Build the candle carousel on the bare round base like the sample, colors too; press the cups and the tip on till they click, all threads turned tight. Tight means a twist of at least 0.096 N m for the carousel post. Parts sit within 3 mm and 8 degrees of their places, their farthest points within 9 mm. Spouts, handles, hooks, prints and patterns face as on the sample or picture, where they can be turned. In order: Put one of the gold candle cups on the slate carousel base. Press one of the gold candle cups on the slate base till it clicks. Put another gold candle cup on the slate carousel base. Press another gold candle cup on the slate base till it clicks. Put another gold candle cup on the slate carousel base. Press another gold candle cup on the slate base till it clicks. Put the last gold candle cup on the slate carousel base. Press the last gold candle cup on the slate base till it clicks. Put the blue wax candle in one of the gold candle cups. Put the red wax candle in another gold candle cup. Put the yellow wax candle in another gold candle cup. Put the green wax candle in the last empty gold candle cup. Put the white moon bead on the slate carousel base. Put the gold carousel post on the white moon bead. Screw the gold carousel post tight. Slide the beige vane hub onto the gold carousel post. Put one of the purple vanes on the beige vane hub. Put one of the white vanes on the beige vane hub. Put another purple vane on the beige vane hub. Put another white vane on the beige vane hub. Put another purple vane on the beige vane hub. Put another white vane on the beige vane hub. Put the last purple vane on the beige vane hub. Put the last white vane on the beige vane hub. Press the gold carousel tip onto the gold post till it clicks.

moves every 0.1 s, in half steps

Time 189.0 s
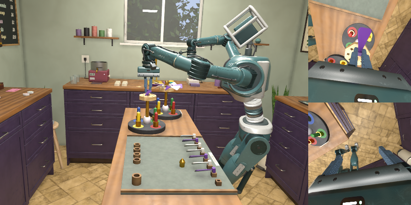C515 R568564716500600500525500597110e638502743 L495572579500600501400500494012e551534531

L502534499
L502532499e501506494
L502532499
L502534499
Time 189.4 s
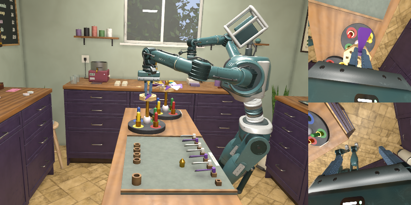C515 R568564716500600500525500597110e638502743 L496577578499600501400499494012e551536529

L500526500
hold
L500518500
L500512500
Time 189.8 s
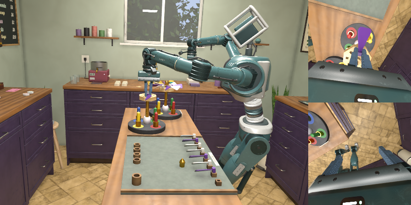C515 R568564716500600500525500597110e637502743 L496577578499600501400499494012e551536529

L500506500
L501502502
L501500502
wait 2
L500500500500502500500
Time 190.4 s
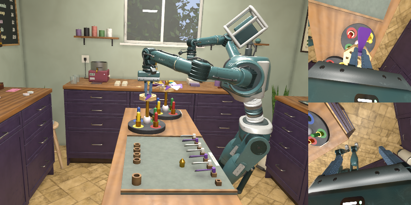C515 R568564716500600500525500597110e638502743 L496577578500600501400500494012e551536529

hold
hold
L500500500500502500510
L500500500500502500503
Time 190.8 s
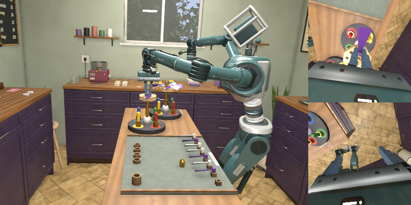C515 R568564716500600500525500597110e638502743 L496577578500600501400500495012e551536529

L500498500
L500484500
L502468499
L508458490500506500500
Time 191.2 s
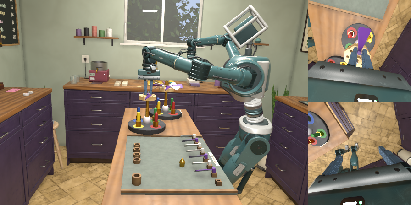C515 R568564716500600500525500597110e638502743 L496574578500600501400500496015e551535530

L517456478502514499512
L533472455502526499500
L549494439502536499500
L557512429502540499500
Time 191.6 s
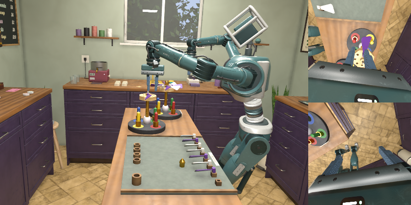C515 R568564716500600500525500597110e638502743 L503568570500600502401500514027e557534522

L559522428503542498500
L557530429502542496500
L556534427501542497500
L556538427502542499500
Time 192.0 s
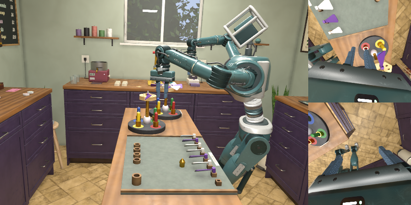C515 R568564716500600500525500597110e638502743 L515574555502600503410500543027e570540508

L557540429502542499500
L557540429501544497500
L557540429501544497500
L557542426502542496500
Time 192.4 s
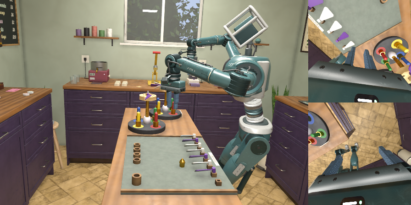C515 R568564716500600500525500597110e638502743 L527582539503600503428500569027e586545498

L557542426502542496500
L556542427501542497500
Re500500500 L557540429501544497500e578516482
L557540429501544497500
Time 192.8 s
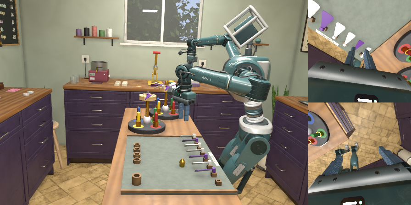C515 R568564716500600500525500597110e638502743 L539591524506600503452501588027e604548493

L556542427501542497500
L557544426500542496500
L555546430499542498500
L546550442499534498500e556510503
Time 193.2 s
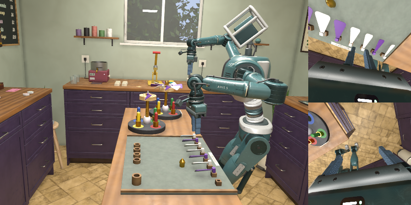C515 R568564716500600500525500597110e638502743 L551601509508600501481501598027e620549492

L534552457499526498500
L517546475499516498500
L508538490
L502520499
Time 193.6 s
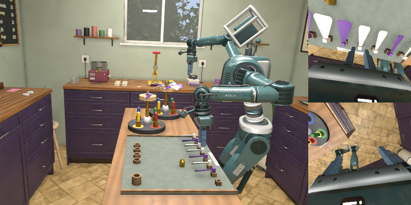C515 R568564716500600500525500597110e637502743 L556610503509600499494501600027e625550492

L500506500
hold
L498500501
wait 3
L500512500503500501500
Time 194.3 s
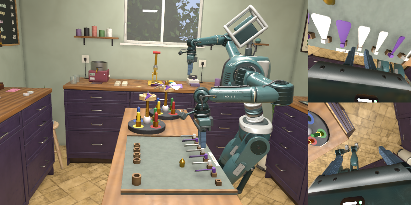C515 R568564716500600500525500597110e637502743 L556611503509600499494501600027e625550492

L501526502506500501500
L501532502
L500530500
L500518500
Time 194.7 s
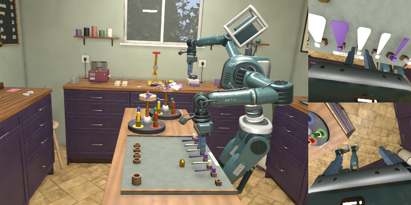C515 R568564716500600500525500597110e637502743 L556617503508600502494499600027e624550492

hold
hold
L500500500500500500473
hold
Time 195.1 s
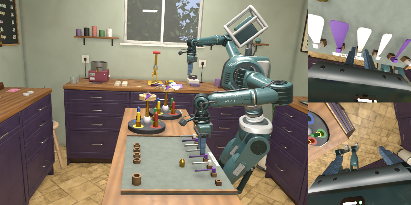C515 R568564716500600500525500597110e637502743 L556618503508600502494499600021e624550492

hold
hold
hold
hold
L500498500
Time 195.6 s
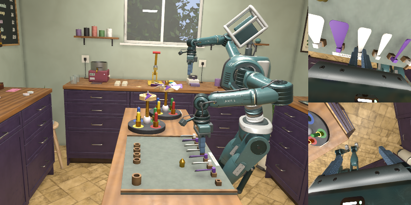C515 R568564716500600500525500597110e637502743 L556618503508600502494499600012e624550492

L500482500
L498464501
L494446506500498500500e504504500
L486436516501494502500e493508500
